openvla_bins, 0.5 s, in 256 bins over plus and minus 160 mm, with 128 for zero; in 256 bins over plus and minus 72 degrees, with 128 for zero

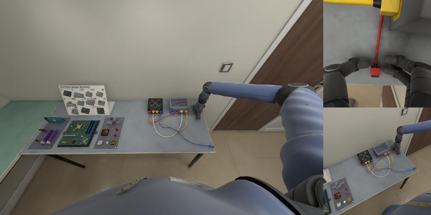R 350 75 1100, 0 61 79, -1 -79 61, 30, tips 0 -28 156, 15 24 159, -15 24 159. Base. Camera 1699, 0 -64 -77

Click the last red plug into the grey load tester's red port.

128 127 127 128 128 128 22 128 132 128 128 124 128 128 125 128 128 128 128
